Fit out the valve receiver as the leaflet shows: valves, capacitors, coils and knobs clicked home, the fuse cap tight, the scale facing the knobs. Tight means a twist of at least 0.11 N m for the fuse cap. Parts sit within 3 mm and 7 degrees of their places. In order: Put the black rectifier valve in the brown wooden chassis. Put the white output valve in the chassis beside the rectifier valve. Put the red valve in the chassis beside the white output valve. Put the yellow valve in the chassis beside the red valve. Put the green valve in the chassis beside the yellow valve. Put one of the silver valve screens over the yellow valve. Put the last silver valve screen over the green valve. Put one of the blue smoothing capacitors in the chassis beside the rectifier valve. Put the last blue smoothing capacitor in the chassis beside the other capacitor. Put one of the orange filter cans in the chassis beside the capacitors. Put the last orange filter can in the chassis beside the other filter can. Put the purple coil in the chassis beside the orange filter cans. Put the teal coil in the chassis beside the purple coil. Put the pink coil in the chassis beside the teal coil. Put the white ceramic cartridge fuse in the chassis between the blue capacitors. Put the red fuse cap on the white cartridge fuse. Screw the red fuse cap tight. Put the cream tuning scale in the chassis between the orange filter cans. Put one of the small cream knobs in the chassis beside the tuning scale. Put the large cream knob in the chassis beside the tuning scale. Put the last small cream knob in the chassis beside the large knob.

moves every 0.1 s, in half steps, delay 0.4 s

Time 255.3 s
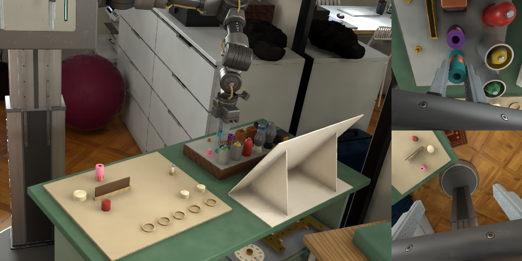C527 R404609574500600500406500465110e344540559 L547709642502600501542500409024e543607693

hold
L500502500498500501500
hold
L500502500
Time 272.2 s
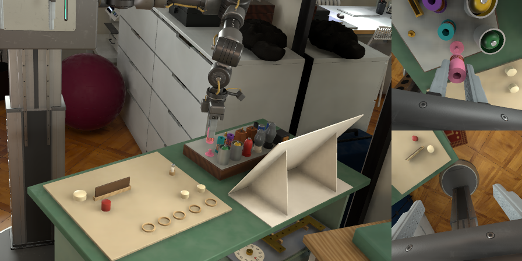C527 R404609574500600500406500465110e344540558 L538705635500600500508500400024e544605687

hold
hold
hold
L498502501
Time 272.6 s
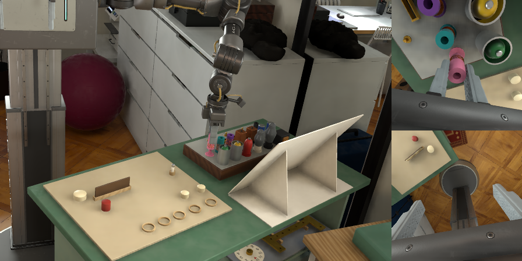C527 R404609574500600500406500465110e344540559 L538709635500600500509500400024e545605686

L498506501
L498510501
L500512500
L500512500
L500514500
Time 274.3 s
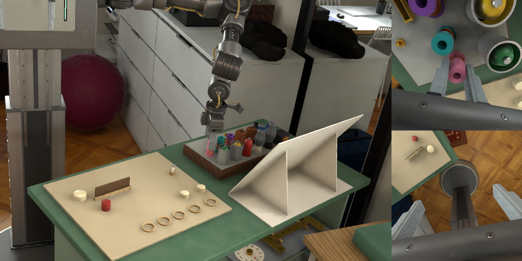C527 R404609574500600500406500465110e344540559 L538715635500600500508500400024e545607683

L498498501501500502515
L498498501501500502512
hold
L500498500
L500498500
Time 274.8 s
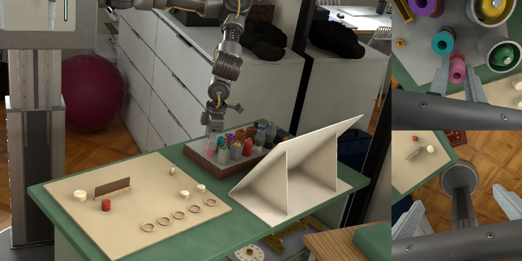C527 R404609574500600500406500465110e344540559 L538715635500600500508500400024e545607683

L500490500
L500478500
L497462499
L491454493
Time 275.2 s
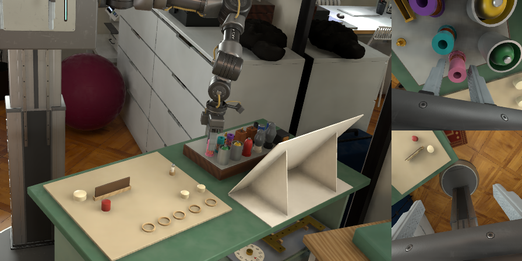C527 R404609574500600500406500465110e344540559 L538714635500600500508500400036e545606683

L472460480500498500500
L454470465500494500494
L435484449500488500500
L420496437502484499500
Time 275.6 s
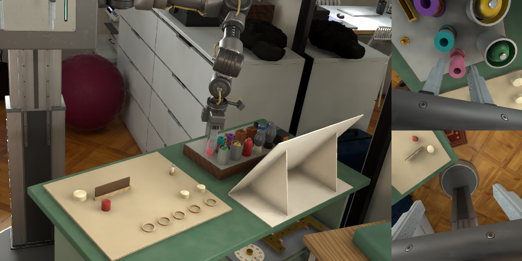C527 R404609574500600500406500465110e344540559 L538709635500600500509500400036e545605685

L412508432502482499500e499502390
L415516435500484500500e493504390
L425528444500488500500
L440540456500492500500
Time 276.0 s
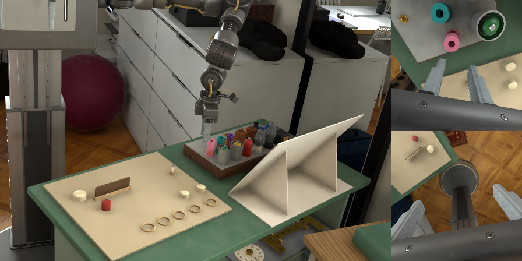C527 R404609574500600500406500465110e344540559 L528704627500600500514500401030e545604674

L460548472
L483550487498498501500
L495540498
L500526500
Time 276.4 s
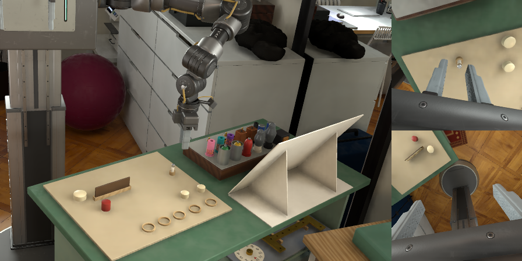C527 R404609574500600500406500465110e344540559 L511708615500600501524500403030e543607653

L498512501
hold
hold
hold
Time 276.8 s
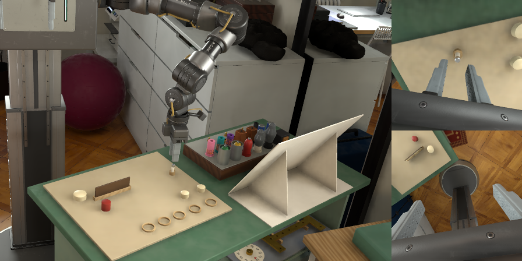C527 R404609574500600500406500465110e344540559 L508717612500600500526500403030e541613649

hold
L502506499
L502516499
L502524499
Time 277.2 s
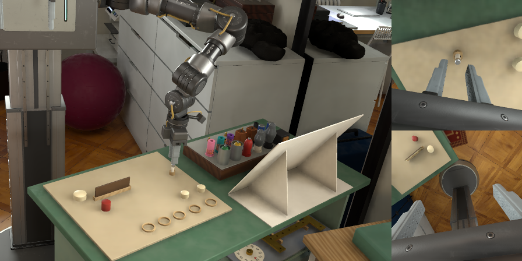C527 R404609574500600500406500465110e344540559 L507718612500600500526500403030e541613649

L502528499
L502524499
L500516500
L500506500
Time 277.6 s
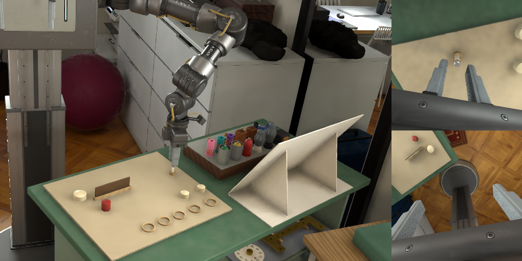C527 R404609574500600500406500465110e344540559 L508721612500600500525500403030e541615649

hold
hold
L498500501500500500470
hold
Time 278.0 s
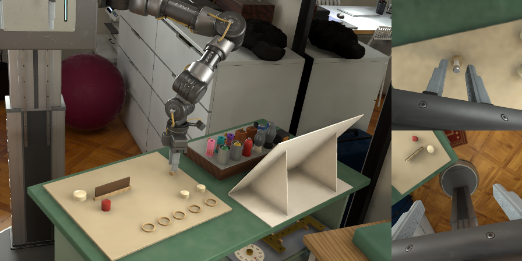C527 R404609574500600500406500465110e344540559 L508725612500600500526500403030e540617648

L500500500
hold
hold
hold
L500496500
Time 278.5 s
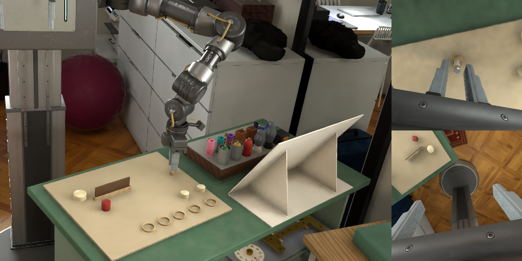C527 R404609574500600500406500465110e344540559 L508725612500600500526500403010e540617648

L500492500
L500480500
L500468500
L500460500
L498460501
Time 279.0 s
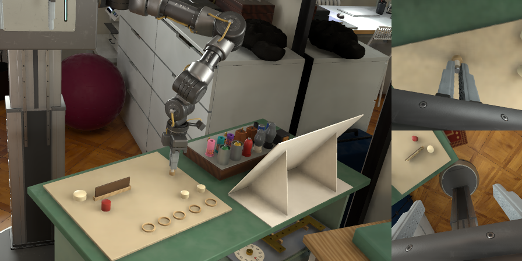C527 R404609574500600500406500465110e344540559 L508724612500600500526500403009e540616648

L498466501e503476501
L500476500
L500486500
hold
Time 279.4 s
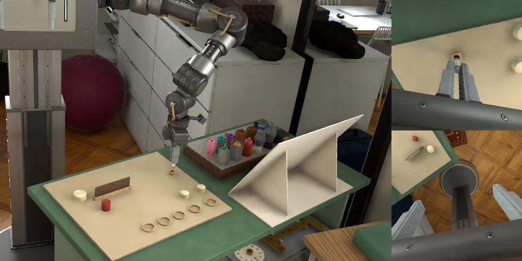C527 R404609574500600500406500465110e344540559 L508717612500600499526500403009e541613650

hold
hold
L501488502
L505474507
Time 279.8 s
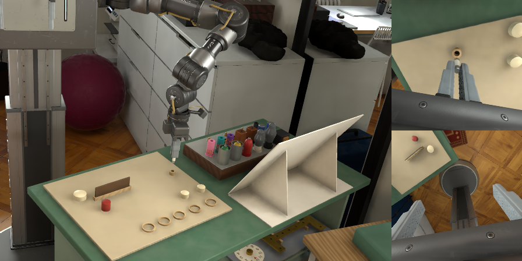C527 R404609574500600500406500465110e344540559 L508713612500600500526500403009e542610650

L518454521500498500500
L536444540500496500500
L556446563500492500500
L568458578500488500500
L575472586503486501500
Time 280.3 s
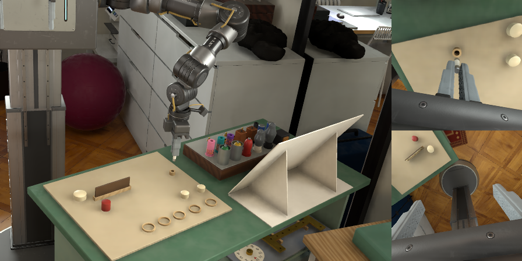C527 R404609574500600500406500465110e344540559 L509710613500600500526500403009e543607654

L578478587502486499500
L578486587500486500500
L578490587500486500500
L580494588500486500500
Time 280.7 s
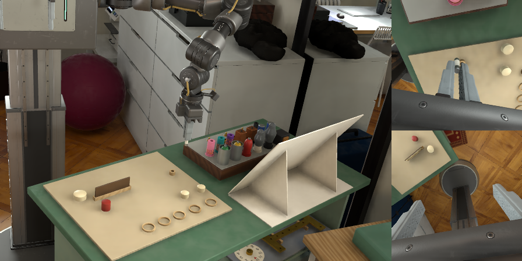C527 R404609574500600500406500465110e344540559 L520700625500600499532499405009e545603677

L578496589502486499500
L580498588502486499500e469510579
L580500588499486498500e470512572
L578502587499486498500e474506558
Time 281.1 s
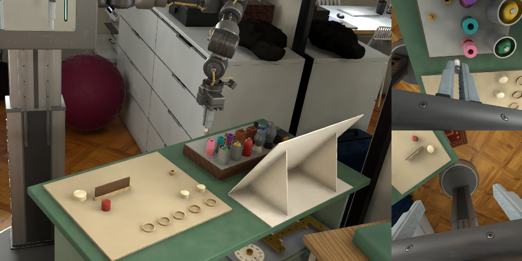C527 R404609574500600500406500465110e344540559 L537697643499600500541500409009e541604701

L578500589502486499500e479494543
L580498588502486499500e482492532
L580500588501486497500e489498523
L580502588499484498500e490500519
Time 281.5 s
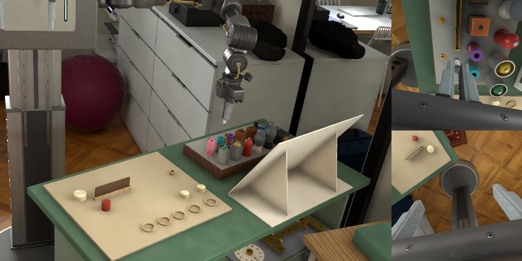C527 R404609574500600500406500465110e344540559 L554697661499600499550500413009e536605716

L579506584499486498500
L569514575502488499500
L558524560502492499500
L537538538
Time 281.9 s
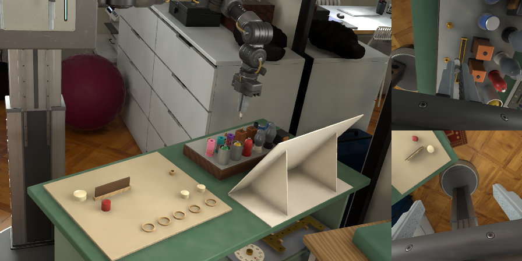C527 R404609574500600500406500465110e344540559 L570697679499600500558500419009e533604721

L519544519
L506538506
L501526502
L500512500
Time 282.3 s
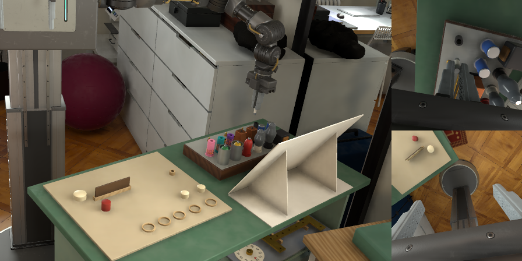C527 R404609574500600500406500465110e344540559 L583701693499600500564500423009e535604717

hold
hold
L498500501
hold
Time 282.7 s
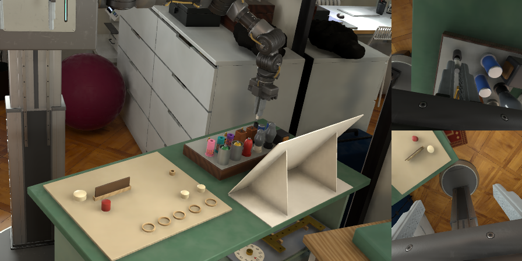C527 R404609574500600500406500465110e344540559 L585708695499600500564500423009e536605715

L500502500
L500504500
L500508500
L500510500
L500508500
hold
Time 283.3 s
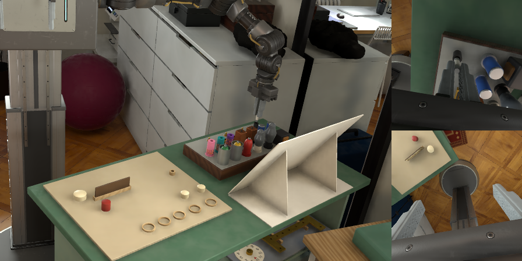C527 R404609574500600500406500465110e344540559 L585708695500600500564500423009e537605714

hold
hold
L500510500
L500520500
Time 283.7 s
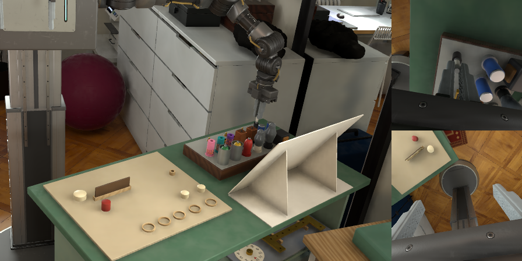C527 R404609574500600500406500465110e344540559 L585710695499600500564500423009e537605713

L500526500
L500526500499500498514
L500516500499500498512
hold
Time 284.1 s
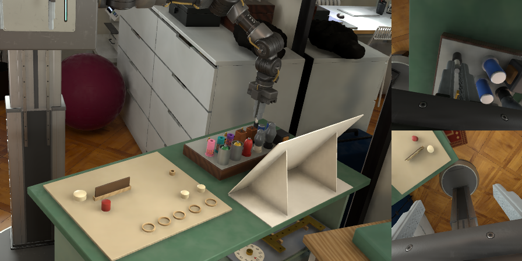C527 R404609574500600500406500465110e344540559 L585712695499600500564500423009e538606712

hold
hold
L497488499e499488504
L495474493
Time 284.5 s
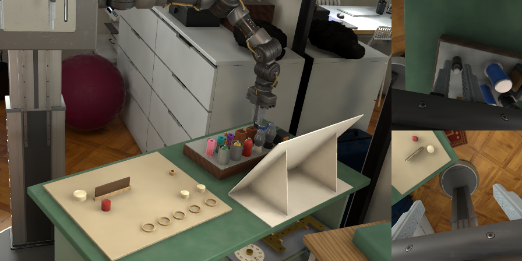C527 R404609574500600500406500465110e344540559 L585716695500600500564500423021e538606710

L483458481500498500500
L468448463500496500522
L448450442500494500500
L433462424501494502500
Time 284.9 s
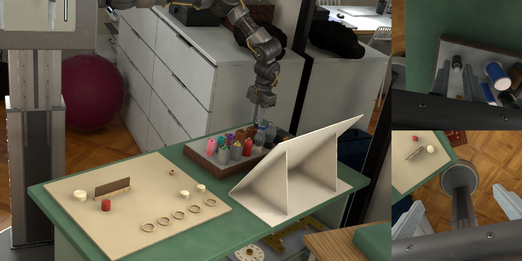C527 R404609574500600500406500465110e344540559 L585713695500600500564500423021e538604711

L424476412501492502500
L423488409501490502500
L421496409500490500500
L422500411500490500500
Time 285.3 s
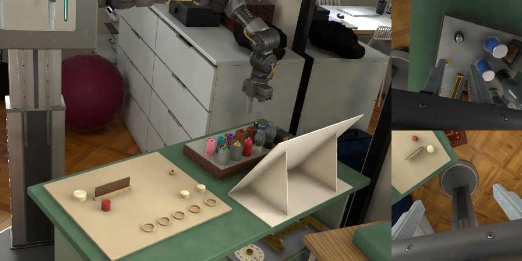C527 R404609574500600500406500465110e344540559 L575704684500600500567499426043e535602718

L422500411501490502500
L420500407499490503500
L421500409500490500500
L422500411500490500500
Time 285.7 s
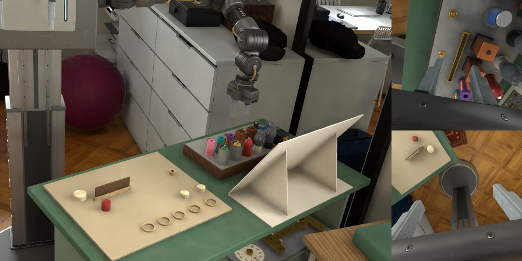C527 R404609574500600500406500465110e344540559 L559703666501600500572500430043e537602714

L424500410500490500500
L424500410499490503500
L422500411501490502500e519508398
L422500411500490500500e514502389
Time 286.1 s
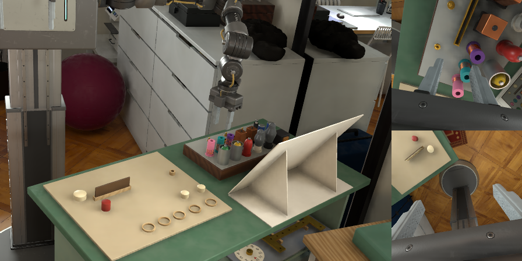C527 R404609574500600500406500465110e344540559 L543702648501600500577500436043e542604701

L423498409500490500500
L421500409500490500500
L421500409500490500500
L422500411500490500500
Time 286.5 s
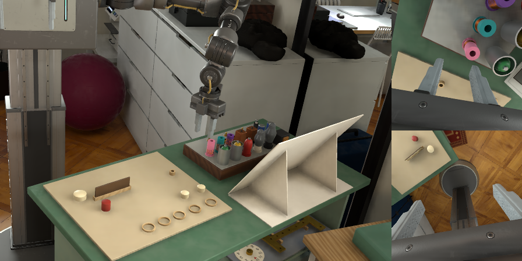C527 R404609574500600500406500465110e344540559 L527703630500600500581500441043e545606681

L421502409498490501500e473504376
L422504411498490501500e466504380
L422504411500490500500
L422504411500490500500
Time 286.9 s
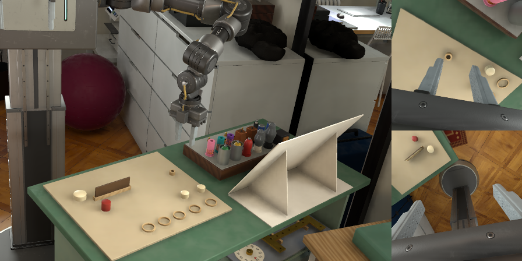C527 R404609574500600500406500465110e344540559 L511703611500600500585500447043e543608656

L421506409500490500500
L421508409500490500500
L424512412498492501500
L422514411498492501500
